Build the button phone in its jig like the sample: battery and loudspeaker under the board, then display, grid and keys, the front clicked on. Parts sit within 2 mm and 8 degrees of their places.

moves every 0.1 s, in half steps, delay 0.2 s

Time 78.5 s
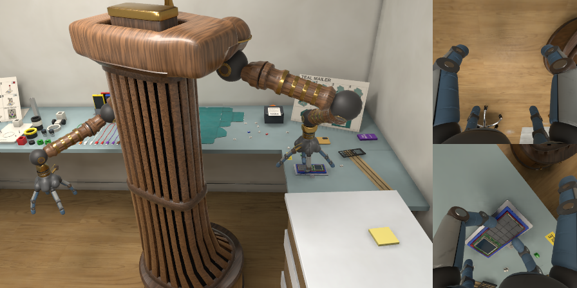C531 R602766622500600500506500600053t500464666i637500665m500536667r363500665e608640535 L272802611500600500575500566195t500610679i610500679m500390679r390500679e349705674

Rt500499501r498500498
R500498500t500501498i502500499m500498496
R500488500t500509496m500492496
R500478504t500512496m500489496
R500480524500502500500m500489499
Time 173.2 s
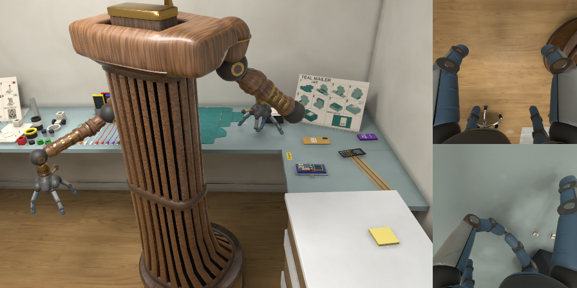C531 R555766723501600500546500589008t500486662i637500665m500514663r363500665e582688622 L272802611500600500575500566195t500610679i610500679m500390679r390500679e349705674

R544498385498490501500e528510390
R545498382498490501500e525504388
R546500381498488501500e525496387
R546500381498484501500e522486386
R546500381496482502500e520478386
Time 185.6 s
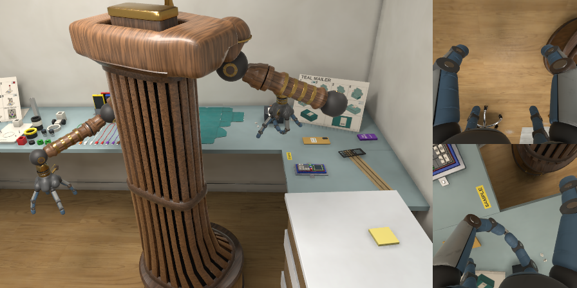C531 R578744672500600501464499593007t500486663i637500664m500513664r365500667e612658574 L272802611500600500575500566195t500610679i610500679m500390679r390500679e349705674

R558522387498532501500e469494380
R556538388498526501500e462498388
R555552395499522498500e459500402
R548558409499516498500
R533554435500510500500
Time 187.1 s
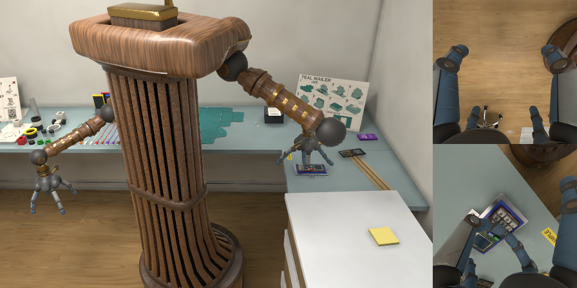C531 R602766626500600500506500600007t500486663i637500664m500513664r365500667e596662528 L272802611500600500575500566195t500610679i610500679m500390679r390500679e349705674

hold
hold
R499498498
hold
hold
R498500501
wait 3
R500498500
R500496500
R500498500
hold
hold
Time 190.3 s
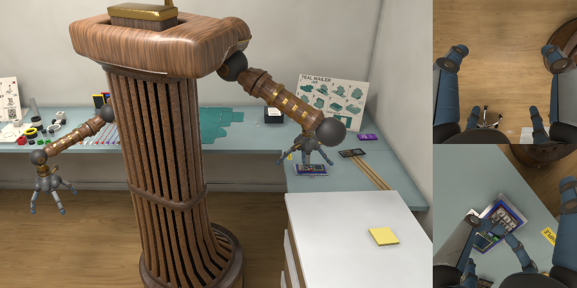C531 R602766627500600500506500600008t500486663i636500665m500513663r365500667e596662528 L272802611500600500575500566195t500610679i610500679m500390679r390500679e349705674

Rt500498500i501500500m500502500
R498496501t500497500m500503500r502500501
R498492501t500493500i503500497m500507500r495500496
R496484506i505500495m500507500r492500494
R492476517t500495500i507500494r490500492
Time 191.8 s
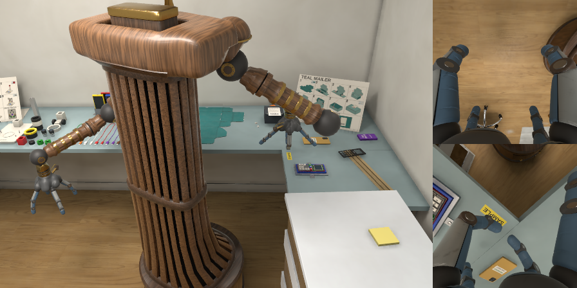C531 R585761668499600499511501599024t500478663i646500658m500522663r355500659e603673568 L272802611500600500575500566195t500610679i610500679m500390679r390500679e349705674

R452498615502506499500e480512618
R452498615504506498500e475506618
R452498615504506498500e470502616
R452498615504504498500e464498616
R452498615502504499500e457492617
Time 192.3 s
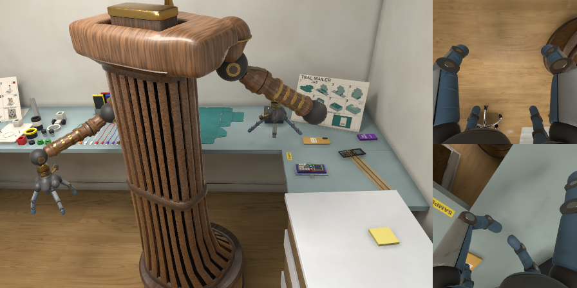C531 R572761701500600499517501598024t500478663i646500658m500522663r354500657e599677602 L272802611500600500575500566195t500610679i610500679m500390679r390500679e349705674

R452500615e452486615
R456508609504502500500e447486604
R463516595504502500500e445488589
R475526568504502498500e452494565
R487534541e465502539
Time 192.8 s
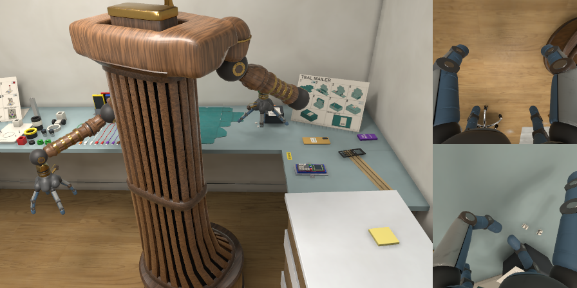C531 R558762733499600498521502598024t500478663i646500658m500522663r354500657e586675634 L272802611500600500575500566195t500610679i610500679m500390679r390500679e349705674

R498532516
R505524502
R504516498
R501508497
R501502497
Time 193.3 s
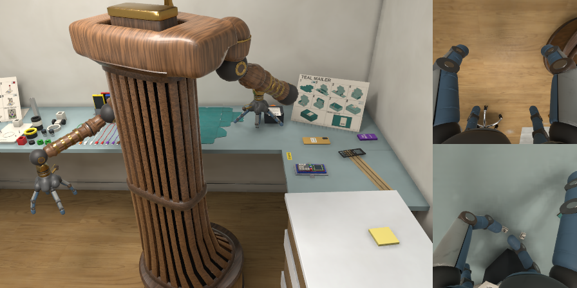C531 R554770743500600499522501598024t500478663i646500658m500522663r354500657e577675645 L272802611500600500575500566195t500610679i610500679m500390679r390500679e349705674

hold
hold
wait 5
R500498496
hold
R501498497
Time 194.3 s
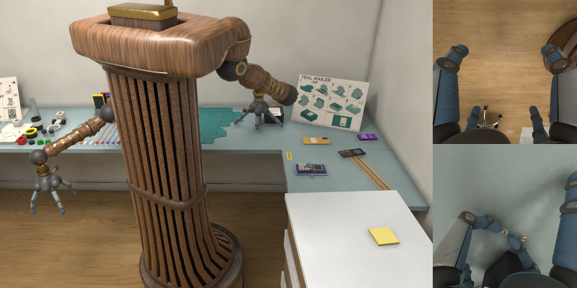C531 R554771743500600500522500598024t500478663i646500658m500522663r354500657e577676645 L272802611500600500575500566195t500610679i610500679m500390679r390500679e349705674

hold
Rt500503500m500497500
Rt500505500m500495500
Rt500505500m500495500
Rt500506500m500495500
Rt500506500m500495500
Rt500506500m500495500
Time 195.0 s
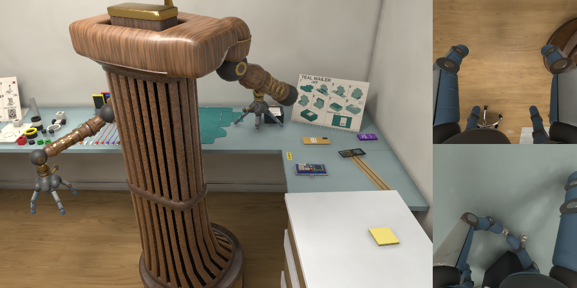C531 R554771743500600500522500598016t500482663i646500658m500518663r354500657e577676644 L272802611500600500575500566195t500610679i610500679m500390679r390500679e349705674

Rt500506500m500494500
Rt500502498i499500501m500497498r501500501
Ri497500503r504500503
Ri496500503r504500504
Rt500501498i496500503r504500504
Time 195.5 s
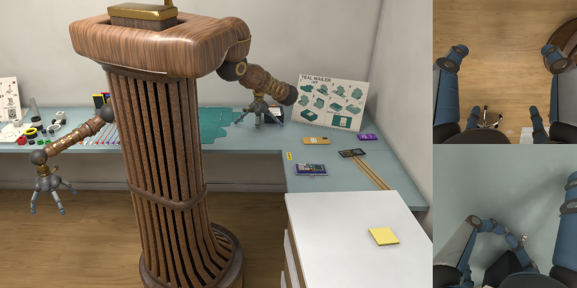C531 R554771743500600500522500598007t500488665i646500658m499515665r354500658e577676644 L272802611500600500575500566195t500610679i610500679m500390679r390500679e349705674

Rr505500504
Ri495500503r503500502
R501498497
R501488497
R501476493
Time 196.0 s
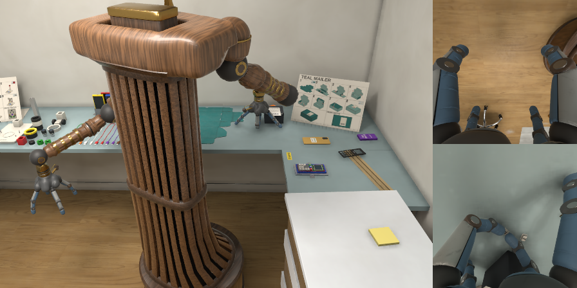C531 R554771743500600500522500598008t500487663i640500662m500514663r363500665e577676644 L272802611500600500575500566195t500610679i610500679m500390679r390500679e349705674

R509464476
R520460452
R532470423500498500500e550504430
R541488399e555510406
R546498386501498502500e551514392
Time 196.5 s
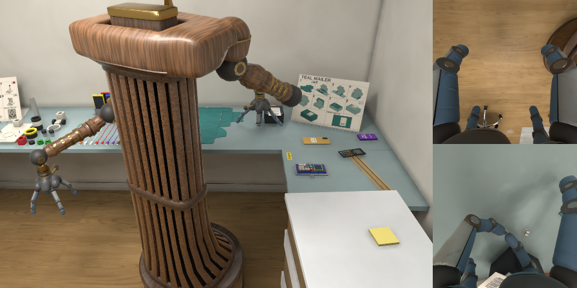C531 R556764738500600500522500598008t500487663i637500664m500514663r366500667e582676639 L272802611500600500575500566195t500610679i610500679m500390679r390500679e349705674

R546500381499496503500e544514387
R548500381498496501500e538510387
R548500381497496499500e534506387
R548500381496494502500e529498387
R548500381496494502500e524492385
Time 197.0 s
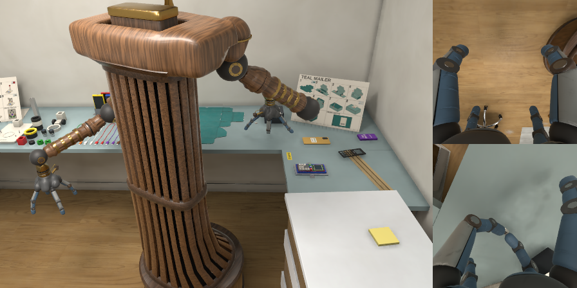C531 R567763712500600501519499598008t500487663i637500664m500514663r366500667e596679608 L272802611500600500575500566195t500610679i610500679m500390679r390500679e349705674

R550500380498494501500e519486383
R547502379498494501500e514482383
R549502378498494501500e510476384
R548500381497494499500
R548498381497494499500
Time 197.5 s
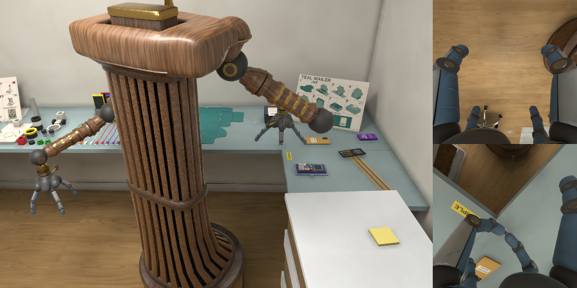C531 R581763676500600501513499599008t500487663i637500664m500514663r366500667e602677575 L272802611500600500575500566195t500610679i610500679m500390679r390500679e349705674

R546500381498496501500
R546500381498496501500
R547500383
R544500391498498501500
R537500405e482458423
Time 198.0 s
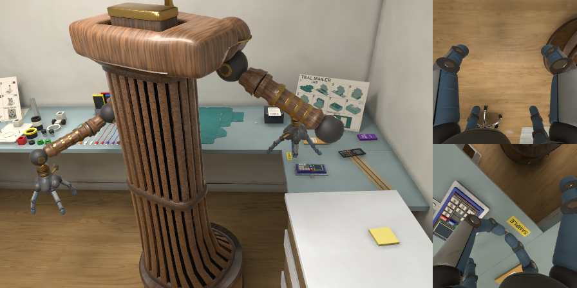C531 R594763644501600501508499600008t500487663i637500664m500514663r366500667e600668543 L272802611500600500575500566195t500610679i610500679m500390679r390500679e349705674

R526500434
R515502460498500501500
R508508483
R503512497
R498512501
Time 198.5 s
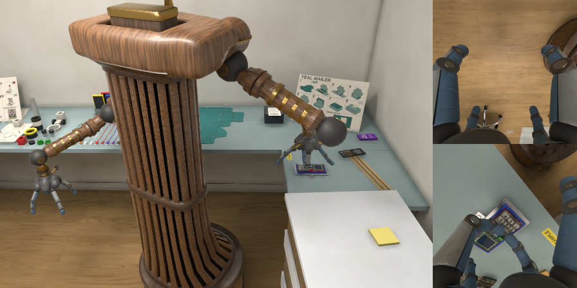C531 R602763622500600500507500600008t500487663i637500664m500514663r366500667e595659524 L272802611500600501575500566195t500610679i610500679m500390679r390500679e349705674

R498508501
hold
hold
hold
hold
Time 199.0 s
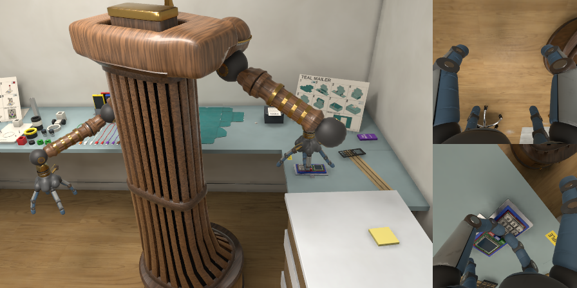C531 R603766622500600500507500600008t500487663i637500664m500514663r366500667e595660524 L272802611500600500575500566195t500610679i610500679m500390679r390500679e349705674

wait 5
R500500500
hold
R498500501
hold
hold
hold
hold
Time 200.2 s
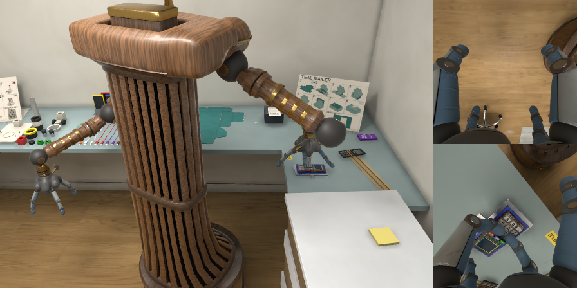C531 R602766622500600500507500600008t500487663i637500664m500514663r366500667e595660524 L272802611500600500575500566195t500610679i610500679m500390679r390500679e349705674

hold
hold
hold
hold
hold
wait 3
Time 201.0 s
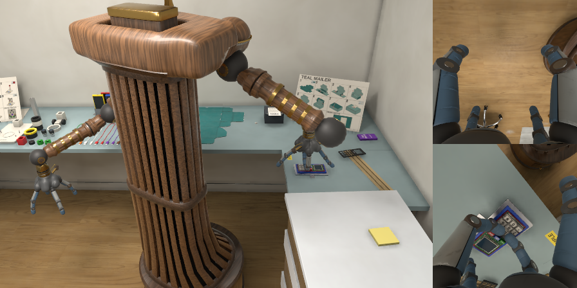C531 R602766622500600500507500600008t500487663i637500664m500514663r366500667e595660524 L272802611500600500575500566195t500610679i610500679m500390679r390500679e349705674

hold
hold
hold
Rt500501500i500500501m501498498r494500495
hold
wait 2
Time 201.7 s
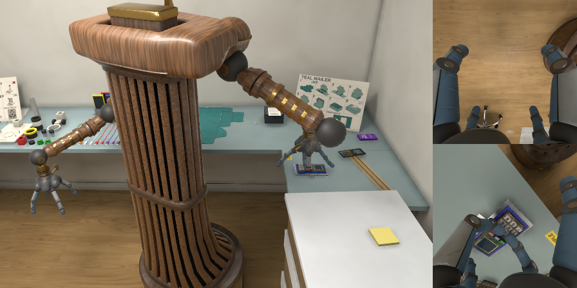C531 R602766622500600500507500600008t500487663i637500664m500514663r366500667e595660524 L272802611500600500575500566195t500610679i610500679m500390679r390500679e349705674

hold
hold
hold
R500500500
hold
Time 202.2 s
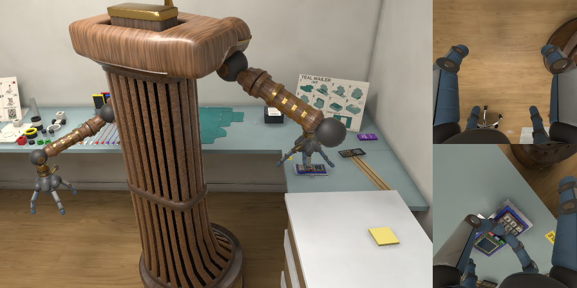C531 R602766622500600500507500600008t500487663i637500665m500514663r365500667e595660524 L272802611500600500575500566195t500610679i610500679m500390679r390500679e349705674

hold
hold
hold
hold
hold
hold
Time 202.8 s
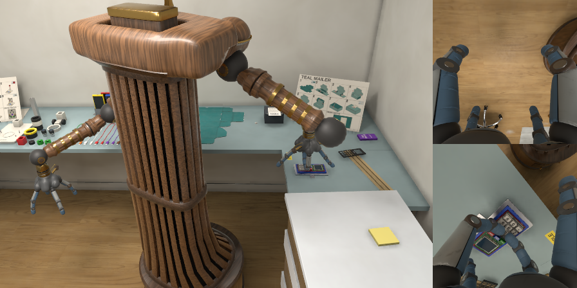C531 R602766622500600500507500600008t500487663i637500665m500514663r365500667e595660525 L272802611500600500575500566195t500610679i610500679m500390679r390500679e349705674

hold
hold
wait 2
Rt500502498m499499499
hold
hold
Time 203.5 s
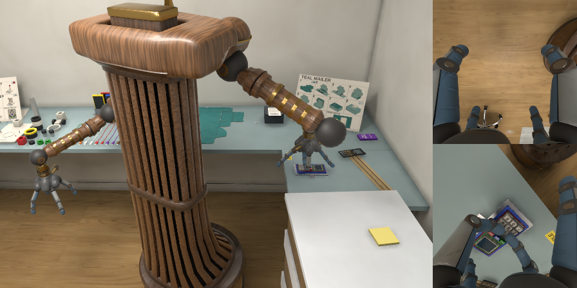C531 R602766622500600500507500600008t500487663i637500665m500514663r365500667e595660525 L272802611500600500575500566195t500610679i610500679m500390679r390500679e349705674

hold
Rt500501500m500499500r497500498
Rt500500501m500499500r499500500
Rt500499500m500501500
Rt500498500m500502500
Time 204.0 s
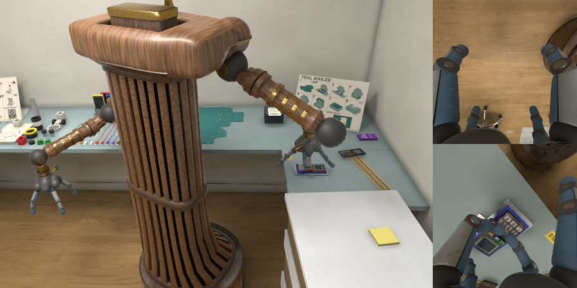C531 R602766622500600500507500600008t500487663i637500665m500515663r365500667e595660525 L272802611500600500575500566195t500610679i610500679m500390679r390500679e349705674

R500496500t500497500m500503500r502500501
R500492500t500494500i504500497m500505500r495500496
R493486503500498500500i506500495r492500494
R481482506500494500500i507500494r490500493
R455486517500488500500i506500495r493500494
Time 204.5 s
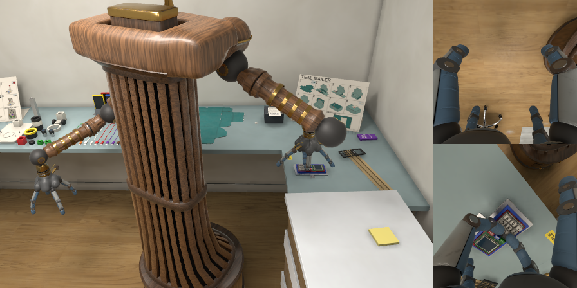C531 R603765622500600500507500600013t500484663i637500665m500517663r365500667e595660524 L272802611500600500575500566195t500610679i610500679m500390679r390500679e349705674

R428494529500480500500t500499500
R403498542500470500500
R390498548500460500500i501500499r497500497
R384500549499450503500
R384500549499442503500r496500496
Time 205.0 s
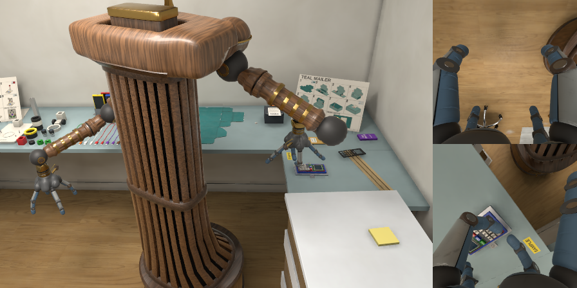C531 R587762628500600500491500600020t500480663i646500658m500520663r357500660e597661530 L272802611500600500575500566195t500610679i610500679m500390679r390500679e349705674

R385500550501432502500
R384498549501422502500e529512616
R384498549498412501500r497500497e495554598
R386500548498408501500e455598572
R392500543499412503500e459582575
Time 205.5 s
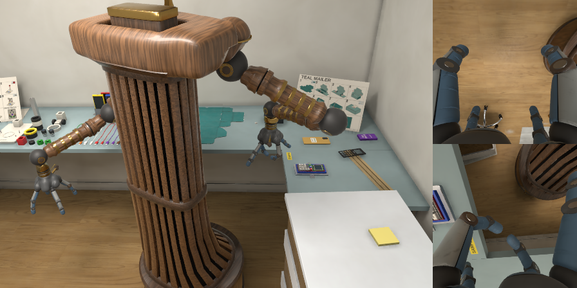C531 R556762642500600500436500577020t500480663i646500657m500520663r357500660e606665556 L272802611500600500575500566195t500610679i610500679m500390679r390500679e349705674

R403500538501418502500r497500497e487534604
R409500537500422500500e502504624
R412500538500424500500e497496632
R412498538500424500500r497500497e488494632
R411498537501424502500e478492630
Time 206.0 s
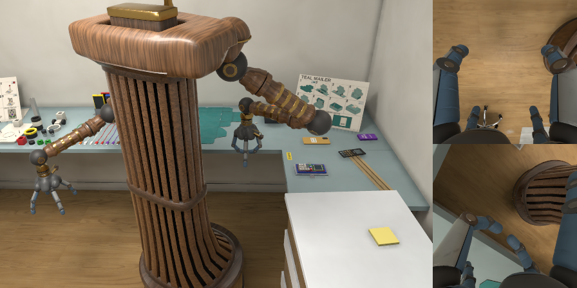C531 R529762653500600498401500512020t500480663i646500657m500520663r358500661e600680583 L272802611500600500575500566195t500610679i610500679m500390679r390500679e349705674

R410500535499424503500r497500497e468490627
R410498535501424502500r497500497
R412498534500424500500r497500497
R413498536500426500500r497500497
R411500537501424502500r497500497
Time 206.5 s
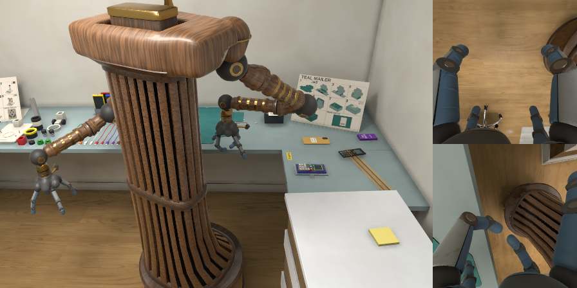C531 R505762664502600497419500442020t500480663i646500657m500520663r360500663e592677620 L272802611500600500575500566195t500610679i610500679m500390679r390500679e349705674

R407500536501420502500
R404498540501420502500r495500496e417488595
R396498541501420502500r494500495e408510573
R392498543503422501500e399500575
R388498544503428501500r495500496
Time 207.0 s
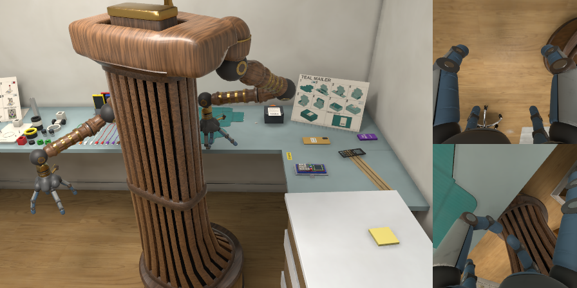C531 R477762676504600499488499401020t500480663i646500657m500520663r363500665e573671652 L272802611500600500575500566195t500610679i610500679m500390679r390500679e349705674

R386498548503436501500r495500496
R386498548501446502500
R389498546501456502500r497500497
R398500542503464501500r497500497
R414502538503474503500
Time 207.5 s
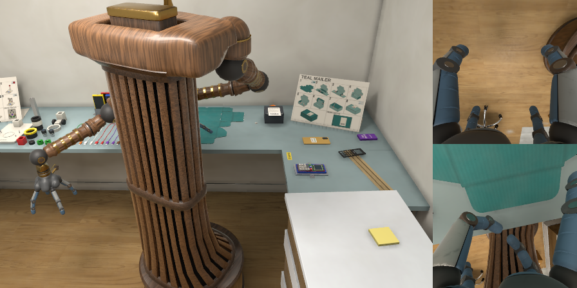C531 R445762689505600501552499414020t500480663i646500657m500520663r357500660e542668673 L272802611500600500575500566195t500610679i610500679m500390679r390500679e350705674

R441510526503484503500r496500496
R471520515503492503500
R492522506
R501520502501500502500r495500496
R504514498
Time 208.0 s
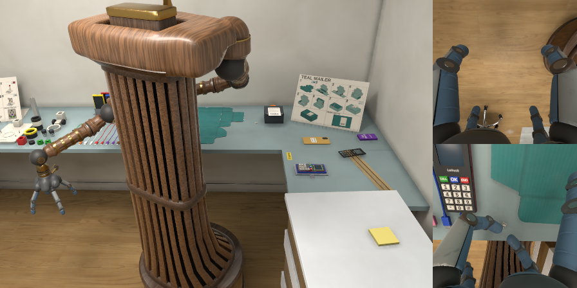C531 R425765698504600503570499429020t500480663i646500657m500520663r357500660e521666679 L272802611500600500575500566195t500610679i610500679m500390679r390500679e350705674

R501508497r497500497
hold
hold
hold
hold
